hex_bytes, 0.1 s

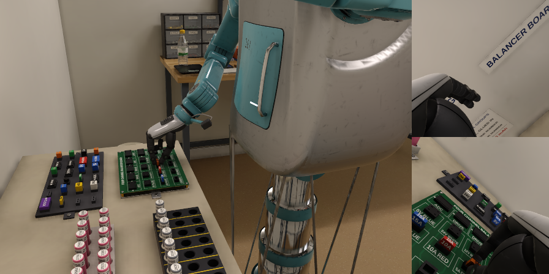R -136 441 868, -15 99 -4, -96 -16 -22, 0, tips 14 39 124, 16 57 126, 6 45 63. L -291 -30 637, 0 100 0, 97 0 25, 96, tips 15 12 123, 21 -106 124, 4 -106 125. Base. Camera 476, 0 39 92, 100 0 0

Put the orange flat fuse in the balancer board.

800800800800800800FFF7FF7D98007FA81C7FE8007F3814800800800800800800000800800800800800800800800800800800800
